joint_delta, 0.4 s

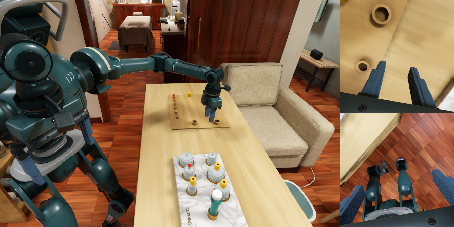R joints 124 42 -88 114 -57 101 -104, 341 -142 331, 0 0 -100, 0 -100 0, 110. L joints 66 69 -64 83 81 -93 55, 468 470 94, 0 1 -100, 68 -73 0, 38. Torso joints 418. Base. Camera 667 -290 637, -39 72 -57, 88 48 0

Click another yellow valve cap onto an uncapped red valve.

R499500499501499499500500 L500520487343505538352500 B500500500
